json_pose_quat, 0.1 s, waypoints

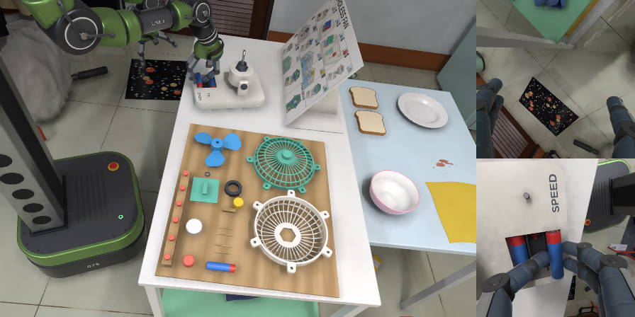R 504 -24 847, -20 4 -98, -97 14 21, 14, tips 0 -16 145, 12 16 147, -12 16 147. L 420 308 719, 37 11 -92, -89 -25 -39, 126, tips 0 75 145, 12 -74 147, -12 -74 147. Base. Camera 258 -885 1578, 28 55 -79, 94 -32 11
{"right": {"position": [0.504, -0.024, 0.847], "rotation": [0.064, 0.649, -0.753, -0.083], "gripper": 0.014, "thumb": [0.000, -0.016, 0.145], "index": [0.012, 0.016, 0.147], "middle": [-0.012, 0.016, 0.147]}, "left": {"position": [0.420, 0.308, 0.719], "rotation": [0.157, -0.781, 0.593, -0.118], "gripper": 0.126, "thumb": [0.000, 0.075, 0.145], "index": [0.012, -0.074, 0.147], "middle": [-0.012, -0.074, 0.147]}, "base": [0.000, 0.000, 0.000]}

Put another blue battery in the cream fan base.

{"right": {"position": [0.504, -0.023, 0.847], "rotation": [0.068, 0.652, -0.752, -0.075], "gripper": 0.021, "thumb": [0.000, -0.020, 0.145], "index": [0.012, 0.020, 0.146], "middle": [-0.012, 0.019, 0.146]}, "left": {"rotation": [0.156, -0.784, 0.590, -0.117]}, "base": [-0.001, 0.000, 0.000]}
